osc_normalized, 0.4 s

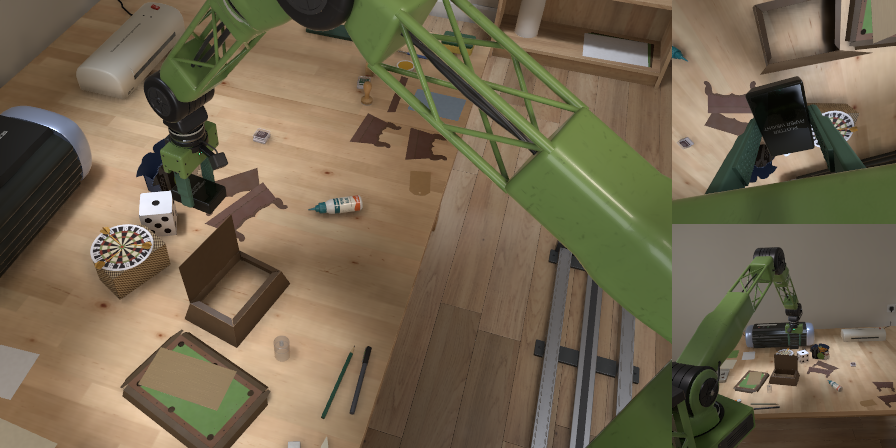R 999 189 211, 0 0 -100, -39 92 0, 60. Camera 109 617 1146, 51 -45 -73, -65 -76 1

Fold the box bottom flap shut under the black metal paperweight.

[0.008, 0.298, -0.277, -0.004, -0.001, -0.101, 0.04]
